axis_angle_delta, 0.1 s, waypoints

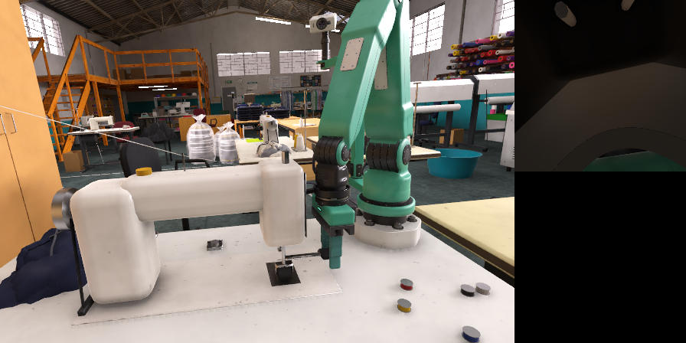R 202 150 803, 1 1 -100, 0 -100 -1, 36. Camera 390 651 1121, -9 -97 -24, -99 11 -6

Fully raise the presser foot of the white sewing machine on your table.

position: 0.0 -0.2 2.0; rotation: -0.69 0.63 -0.36 0.1; gripper: 0.0
